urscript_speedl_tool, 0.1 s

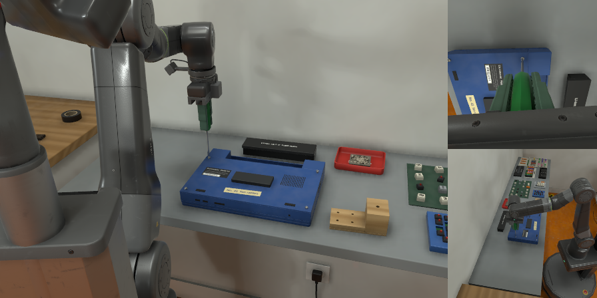R -72 467 1021, 0 100 -1, 28 1 96, 24. Base. Camera 1438, -3 47 88, 100 5 0

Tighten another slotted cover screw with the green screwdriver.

speedl(in_tool([0.004, 0.004, 0.003, 0.03, -0.01, -2.22]), a=5)
rq_move(255)
set_base([0.000, 0.000, 0.00])
